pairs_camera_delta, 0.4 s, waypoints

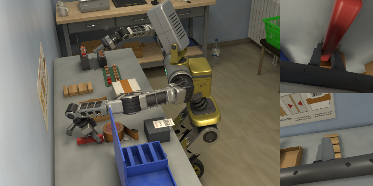R -275 -258 2076, -85 53 -3, -33 -48 82, 0. L -210 228 1704, 51 67 53, -22 -50 84, 22. Base. Camera 1096, -6 -85 -52

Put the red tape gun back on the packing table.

R: position x=+0 y=+0 z=+0 | L: position x=+0 y=+1 z=+1 rotation rx=-0.4 ry=+0.0 rz=+0.2 grip=+34 | base forward=+0 left=+0 turn_left=+0.0
